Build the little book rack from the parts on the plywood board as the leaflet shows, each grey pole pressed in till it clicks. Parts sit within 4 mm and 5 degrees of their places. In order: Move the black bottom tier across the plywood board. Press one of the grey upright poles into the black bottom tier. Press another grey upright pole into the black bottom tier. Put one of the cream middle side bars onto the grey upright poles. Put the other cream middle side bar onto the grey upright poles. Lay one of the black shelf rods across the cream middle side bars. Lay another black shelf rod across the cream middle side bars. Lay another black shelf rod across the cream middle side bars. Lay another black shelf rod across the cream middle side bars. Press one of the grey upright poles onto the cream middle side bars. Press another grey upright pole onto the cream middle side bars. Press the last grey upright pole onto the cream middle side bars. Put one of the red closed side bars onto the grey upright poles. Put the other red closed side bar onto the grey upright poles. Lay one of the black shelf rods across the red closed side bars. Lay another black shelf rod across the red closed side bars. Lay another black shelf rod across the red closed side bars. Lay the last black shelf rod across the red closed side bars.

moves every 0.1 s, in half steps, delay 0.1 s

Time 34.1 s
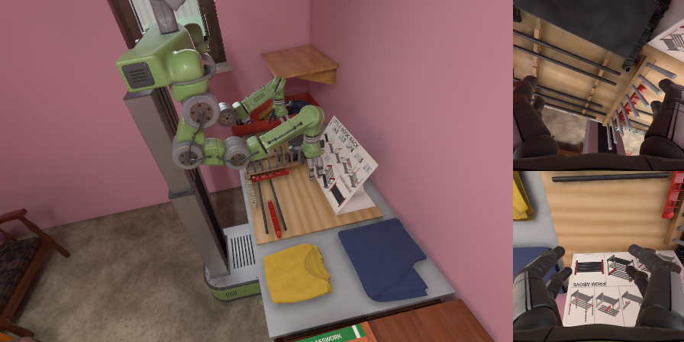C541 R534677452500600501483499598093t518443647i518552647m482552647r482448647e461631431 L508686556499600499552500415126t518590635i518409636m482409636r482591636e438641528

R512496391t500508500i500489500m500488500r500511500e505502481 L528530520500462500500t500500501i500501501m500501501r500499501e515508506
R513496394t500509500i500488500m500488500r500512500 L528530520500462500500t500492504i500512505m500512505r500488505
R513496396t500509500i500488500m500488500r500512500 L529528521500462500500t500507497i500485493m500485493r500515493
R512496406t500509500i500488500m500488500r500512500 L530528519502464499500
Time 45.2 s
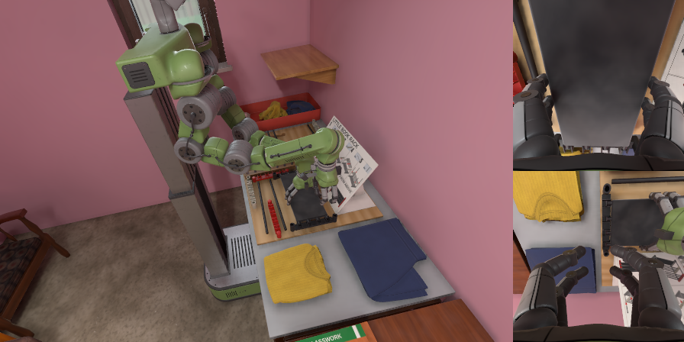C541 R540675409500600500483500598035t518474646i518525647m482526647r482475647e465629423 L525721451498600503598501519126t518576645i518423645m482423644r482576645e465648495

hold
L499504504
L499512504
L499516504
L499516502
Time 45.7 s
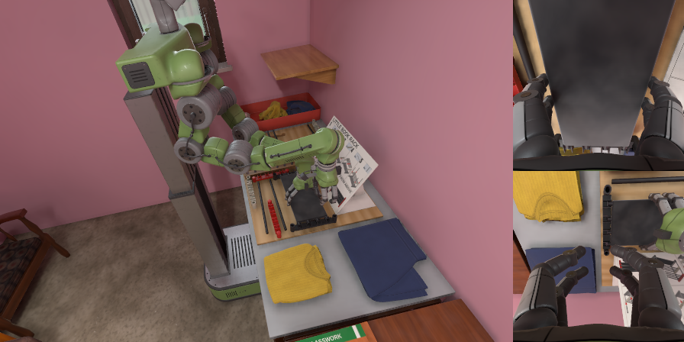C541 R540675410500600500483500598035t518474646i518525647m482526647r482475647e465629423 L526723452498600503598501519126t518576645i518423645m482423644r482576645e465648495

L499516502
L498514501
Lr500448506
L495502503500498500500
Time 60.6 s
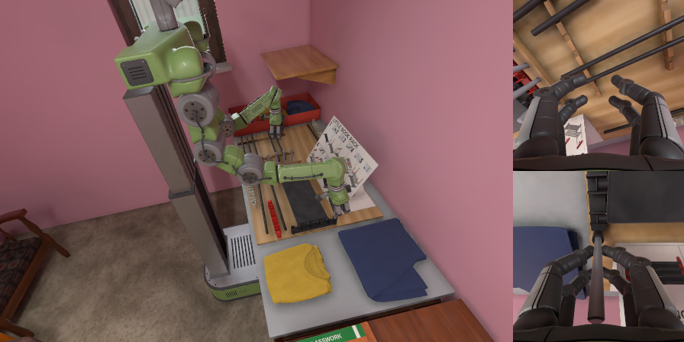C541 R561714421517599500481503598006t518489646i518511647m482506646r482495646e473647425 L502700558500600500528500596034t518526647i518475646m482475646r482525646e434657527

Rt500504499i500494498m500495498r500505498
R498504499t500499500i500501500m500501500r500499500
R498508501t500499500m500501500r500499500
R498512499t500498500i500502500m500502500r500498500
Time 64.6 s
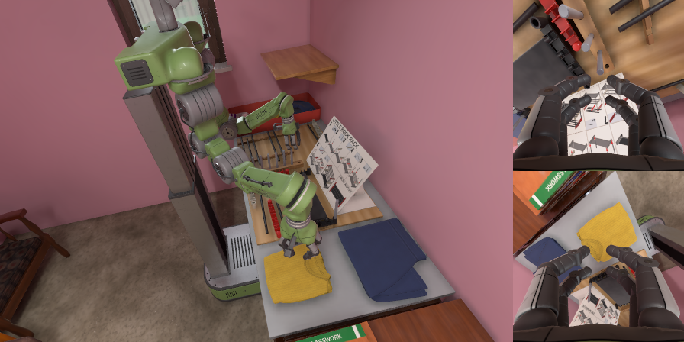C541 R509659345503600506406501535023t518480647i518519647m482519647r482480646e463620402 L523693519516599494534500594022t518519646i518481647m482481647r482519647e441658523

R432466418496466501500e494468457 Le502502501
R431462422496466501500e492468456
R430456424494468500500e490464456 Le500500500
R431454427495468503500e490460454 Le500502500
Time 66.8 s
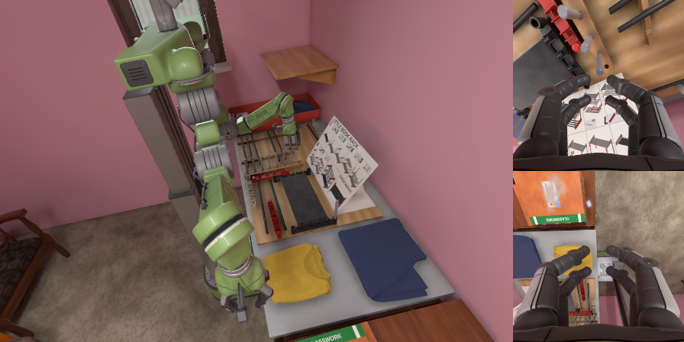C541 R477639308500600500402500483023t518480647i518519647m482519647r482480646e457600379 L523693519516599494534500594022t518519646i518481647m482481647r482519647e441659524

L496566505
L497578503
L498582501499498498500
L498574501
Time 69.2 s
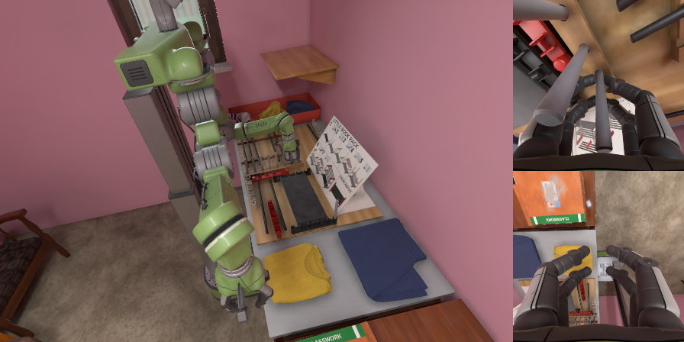C541 R477639307500600500402500483023t518480647i518519647m482519647r482480646e457600378 L523719520517598494533500594006t518513646i518490646m482495645r482506645e435661524

L498452499
L497428495
L496420486
L495424459
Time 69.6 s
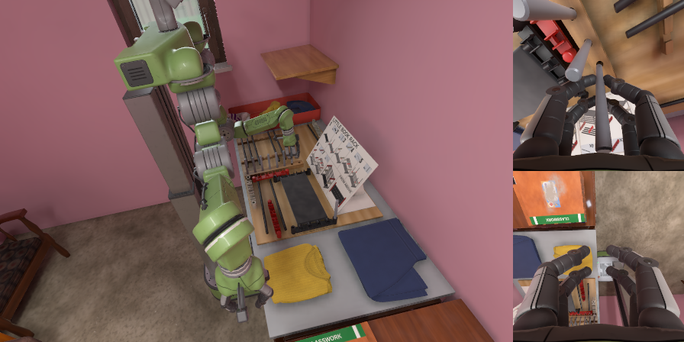C541 R477639308500600500402500483023t518480647i518519647m482519647r482480646e457600378 L522708519517598494533500594006t518513646i518490646m482495645r482505645e436660524

L493440429
L491460408
L489476397
L489488393
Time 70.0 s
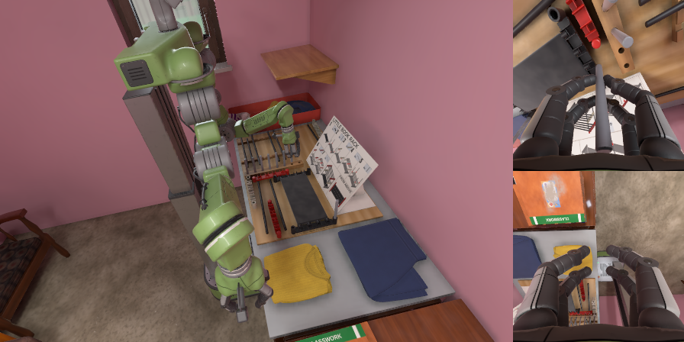C541 R476639308500600500402500483023t518480647i518519647m482519647r482480646e457600378 L521698507517598494533500594006t518513646i518490646m482495645r482505645e438659522

L487496390
L487502392
L489504393
L489508393498500501500
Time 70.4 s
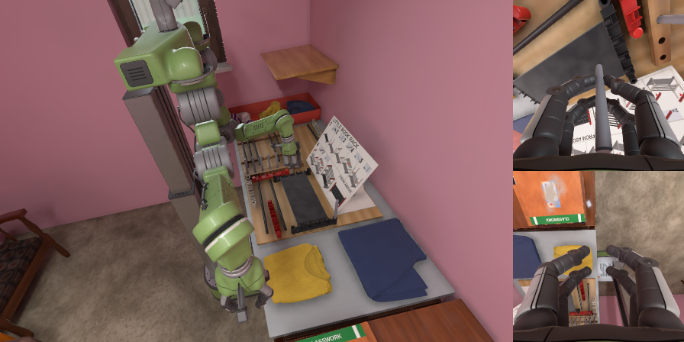C541 R477639307500600500402500483023t518480647i518519647m482519647r482480646e457600379 L520697484517598495533499595006t518513646i518490646m482495645r482505645e442658517

L487508392
L487508392
L489508393
L489508393
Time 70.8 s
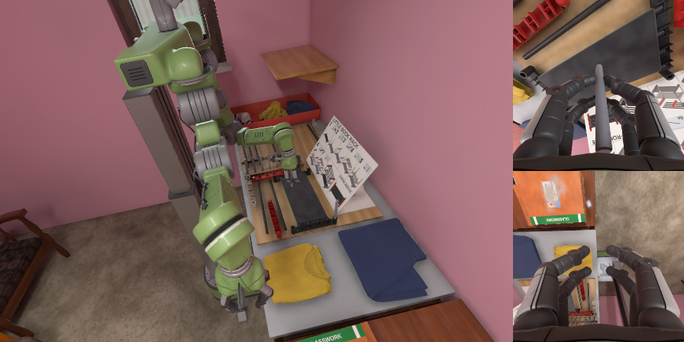C541 R477639307500600500402500483023t518480647i518519647m482519647r482480646e457600379 L517699458516599495532500595006t518513646i518490646m482495645r482505645e447656508

L489506393
L488506395498500499500
L489506393
L488508395
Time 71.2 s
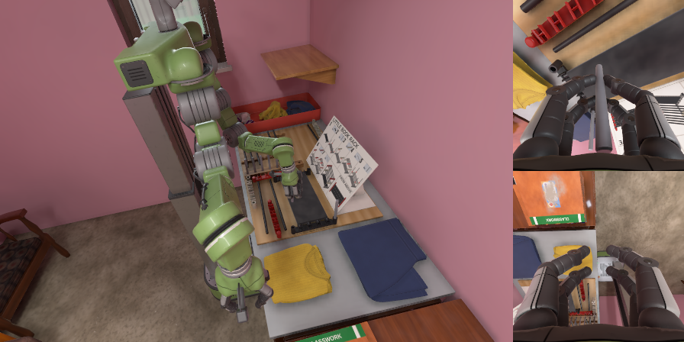C541 R477639307500600500402500483023t518480647i518519647m482519647r482480646e457600379 L515700435516599495532500595006t518513646i518490646m482495645r482505645e453652496

L489508397
L490512410
L492516425
L495524453
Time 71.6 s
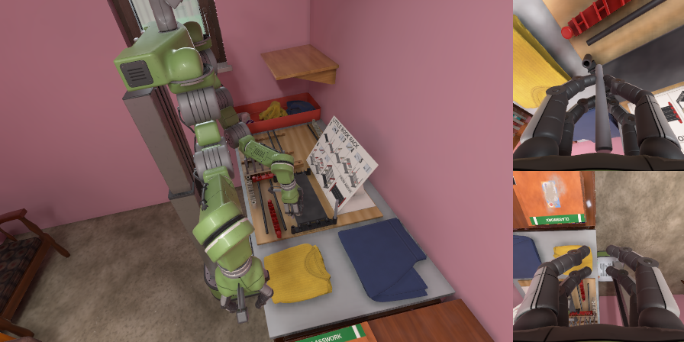C541 R477639307500600500402500483023t518480647i518519647m482519647r482480646e457600379 L514703415516599495532499595006t518513646i518490646m482495645r482505645e457644482

L496528478
L497520495
hold
hold
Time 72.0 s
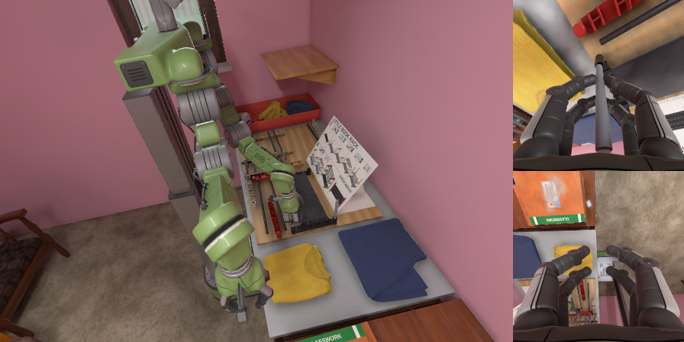C541 R477639307500600500402500483023t518480647i518519647m482519647r482480646e457600379 L513708409517598494533500595006t518513646i518490646m482495645r482505645e459639477

hold
L499500502
hold
L499504502501498498500
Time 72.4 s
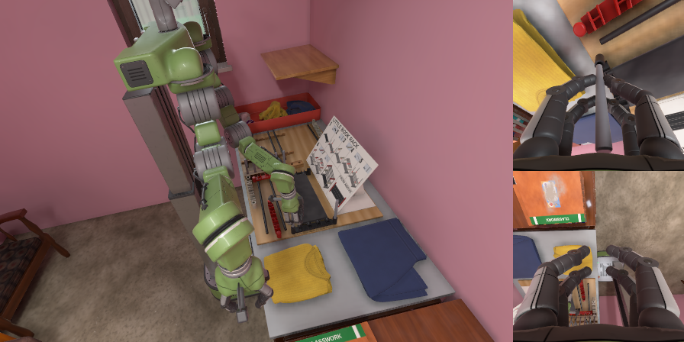C541 R477639307500600500402500483023t518480647i518519647m482519647r482480646e457600379 L513708410517598494533500595006t518513646i518490646m482495645r482505645e459640477

L499510502503498497500
L498516501505500497500
L498516501
L498516501
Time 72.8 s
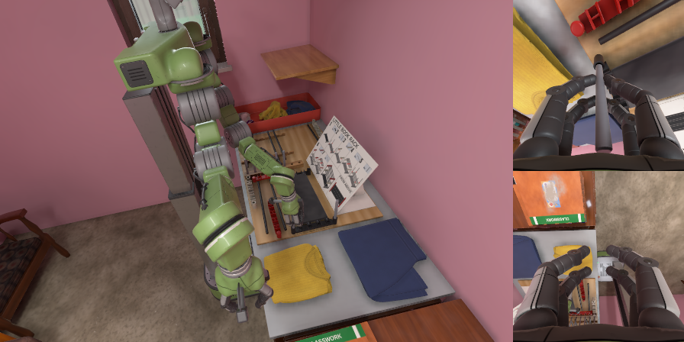C541 R477639307500600500402500483023t518480647i518519647m482519647r482480646e457600379 L514711410518598496532498595006t518513646i518490646m482495645r482505645e459639476

L498514501
L497512503
L497506503
hold
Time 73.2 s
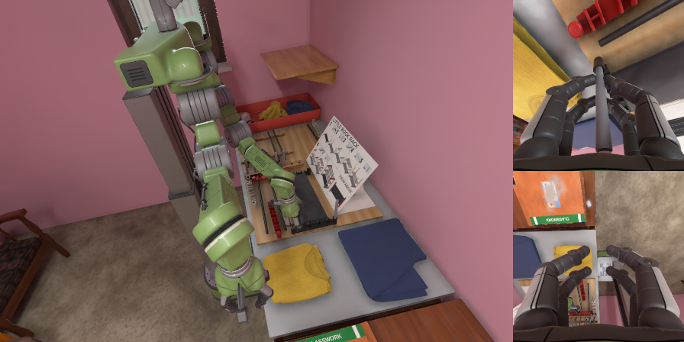C541 R477639307500600500402500483023t518480647i518519647m482519647r482480646e457600379 L514714410518598497532497595006t518513646i518490646m482495645r482505645e459638475

hold
L497502503t500493497i500510496m500509496r500491496
Lt501500500i500501500m500501500r500499500
L497504503t500501500i500499500m500499500r500501500
L499508504t500502500i500499500m500499500r500501500
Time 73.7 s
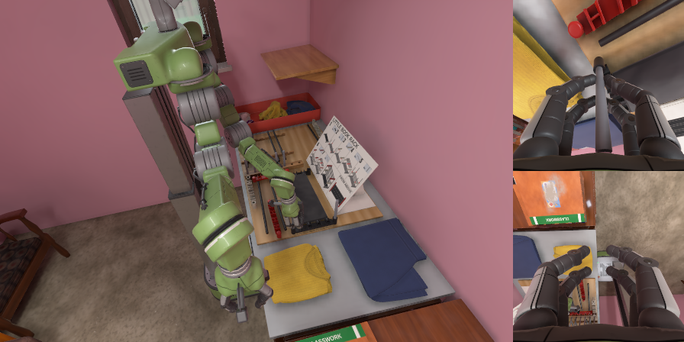C541 R476639307500600500402500483023t518480647i518519647m482519647r482480646e457600379 L514714409518598496532498595007t518513646i518490646m482494646r482506646e459638475

L499512502t500502500i500498500m500498500r500502500
L498512501t500502500i500498500m500498500r500502500
L498514501t500506500i500492500m500490500r500510500
L498514501t500505500i500493500m500490500r500510500
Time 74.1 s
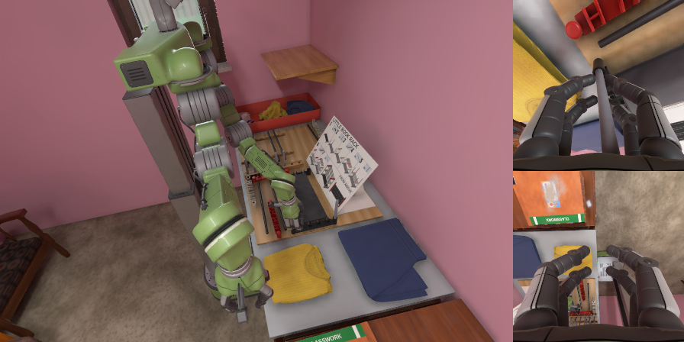C541 R477639307500600500402500483023t518480647i518519647m482519647r482480646e457600379 L514716410518598497532497595012t519516647i518488647m482492646r482508646e460637474

L497516503t500502500m500491500r500509500e504498493
L496520505
L496524507
L495528509
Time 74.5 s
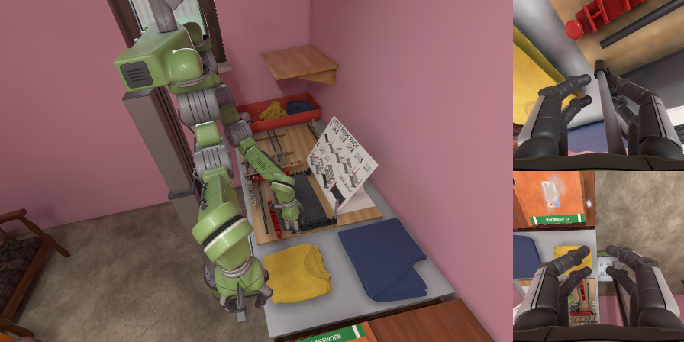C541 R476639307500600500402500483023t518480647i518519647m482519647r482480646e457600379 L514718409519598496532497595023t519520647i518481647m482482646r482518646e460636473

hold
hold
L495526511
hold
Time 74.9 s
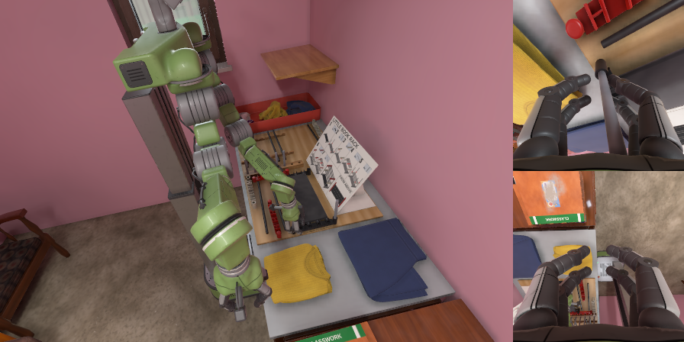C541 R476639308500600500402500483023t518480647i518519647m482519647r482480646e457600379 L514719408519598496532497595023t519520647i518481647m482481646r482519646e461635472

hold
L494530513
L494534513
L494538515
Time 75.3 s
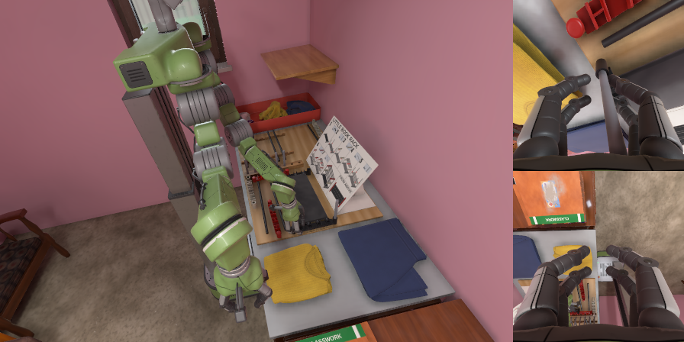C541 R476639308500600500402500483023t518480647i518519647m482519647r482480646e457600379 L514719408519598496532497595023t519520647i518481647m482481646r482519646e461634472

L494540515
hold
hold
hold
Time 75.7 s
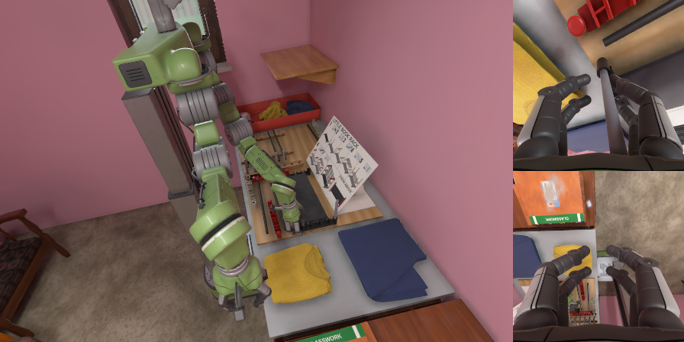C541 R476639308500600500402500483023t518480647i518519647m482519647r482480646e457600379 L514719408519598496532497595023t519520647i518481647m482481646r482519646e462633470

L493544519t500499500
L491548518
L490552520
L490554522t500498499
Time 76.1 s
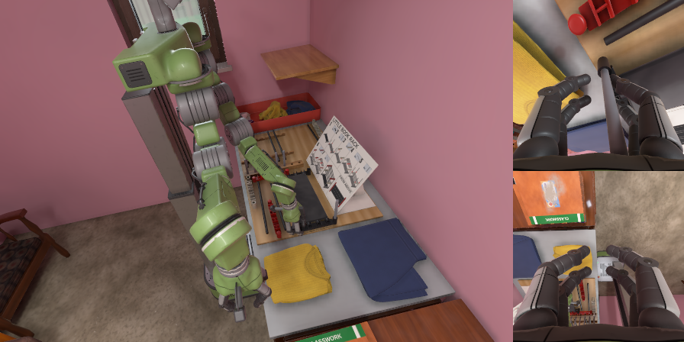C541 R476639308500600500402500483023t518480647i518519647m482519647r482480646e457600379 L515719407519598496532497595024t519521647i518481647m482481646r482519646e463632470

Lt500496499
hold
L497554524t500494498
hold
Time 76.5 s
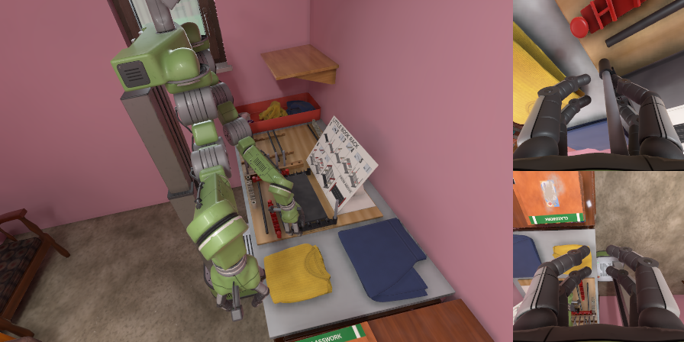C541 R475638308500600500402500483023t518480647i518519647m482519647r482480646e457600378 L514719407522598496532496595026t518522647i518481647m482481646r482519646e462632469

Lt500494498
L497550524t500493498
L497526518500500506500
L497500512499500504500t500492498
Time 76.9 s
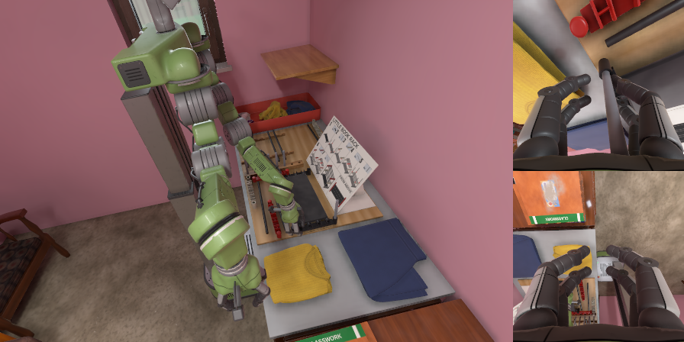C541 R475638308500600500402500483023t518480647i518519647m482519647r482480646e457600378 L514719407522598497531496595025t518522647i518481647m482481646r482519646e462632469

L499474502
L501444496496500501500
L499414496496500499500t501493498
L494398500
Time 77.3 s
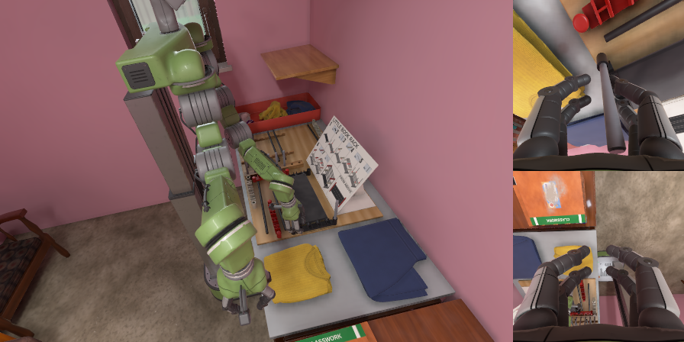C541 R478639307499600500402499483023t518480647i518519647m482519647r482480646e457600379 L514712407522598497531496595020t518517646i518481647m482481646r482519646e459637473

L493388502t501498499
L496388501
R500502500 L499394504t500500499
L500406515t500501499
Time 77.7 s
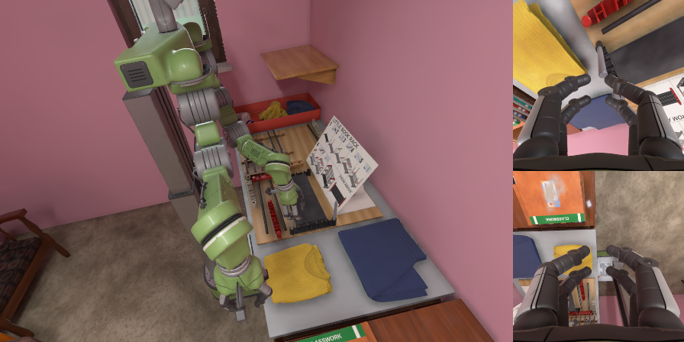C541 R476638308500600500402500483023t518480647i518519647m482519647r482480646e457600379 L513692407522597496531496595019t519516646i518481647m482481646r482519646e458638474

L500426544499498502500t500504501
L500446575499496502500
L498470597501494502500
L496486609501492502500
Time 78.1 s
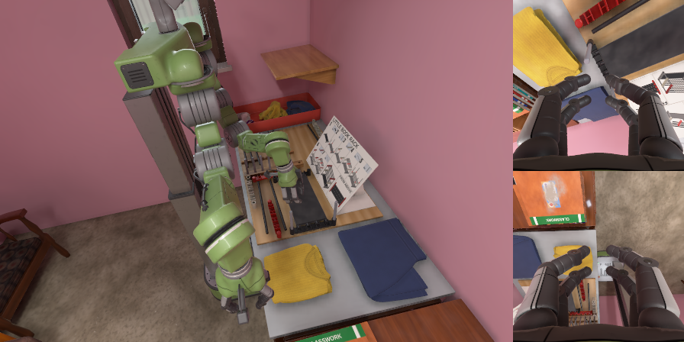C541 R477639307500600500402500483023t518480647i518519647m482519647r482480646e457600379 L514676417521598496530497595022t519518646i518481647m482481646r482519646e458639478

L495502613501492502500
L498510612502492501500
L498516610502492501500
L498518610499492502500
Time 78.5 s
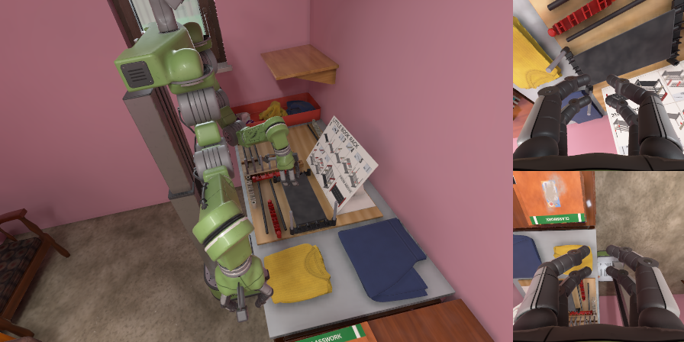C541 R477639308500600500402500483023t518480647i518519647m482519647r482480646e457600379 L513677440521598497525498597022t519519646i518481647m482481646r482519646e454647492

L498522612499492502500
L498522612501494502500
L498522612502494501500
L498522612500492500500
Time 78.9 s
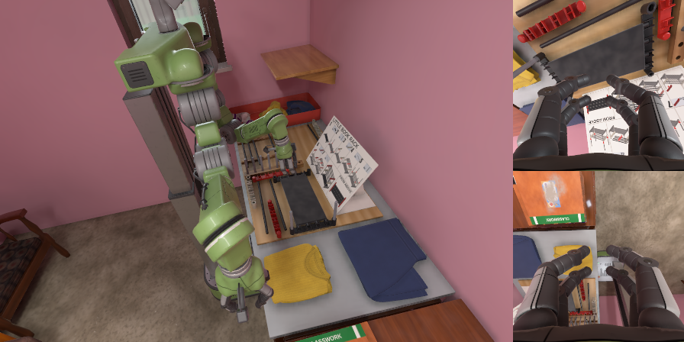C541 R477639308500600500402500483023t518480647i518519647m482519647r482480646e457600379 L513681462519598497520499598022t519519646i518481647m482481646r482519646e448653506

L496524611499492502500
L496522609501492502500
L498522610502494501500
L499522608502494501500
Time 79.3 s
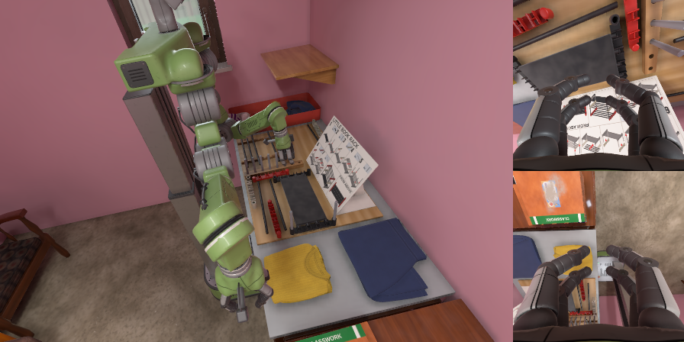C541 R477639308500600500402500483023t518480647i518519647m482519647r482480646e457600379 L513686485519598498515499599022t519519646i518481647m482481646r482519646e440657516

L497522607500492500500
L497522605499492502500
L498520597
L497516584502496501500
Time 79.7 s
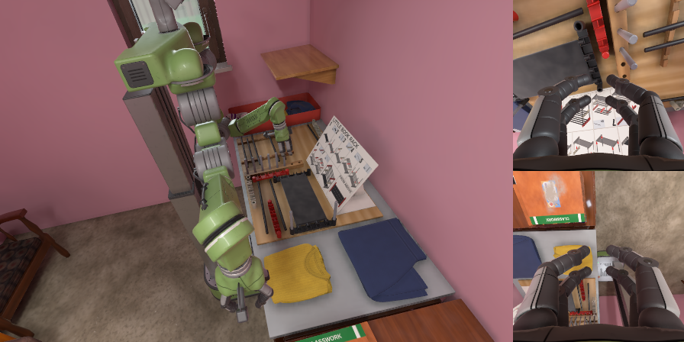C541 R477639308500600500402500483023t518480647i518519647m482519647r482480646e457600378 L512690506517598498511501599022t519519646i518481647m482481646r482519646e432658522

L499512564502496501500
L499510548502496501500
L499506527
L497502510
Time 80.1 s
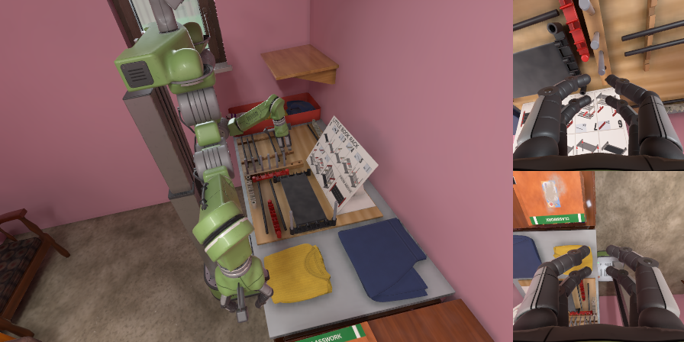C541 R477639308500600500402500483023t518480647i518519647m482519647r482480646e457600378 L512693519517599498508500600022t519519646i518481647m482481646r482519646e430658523

hold
hold
L499520502501498498500
L499544504
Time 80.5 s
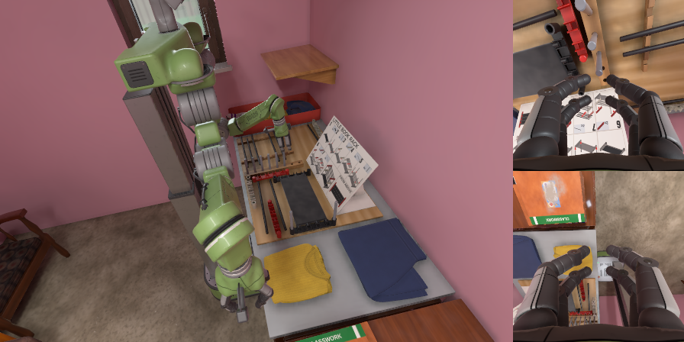C541 R477639307500600500402500483023t518480647i518519647m482519647r482480646e457600378 L512693519517598499508500600022t519519646i518481647m482481646r482519646e430659523

L499566504
L499578502
L499580502
L498572501
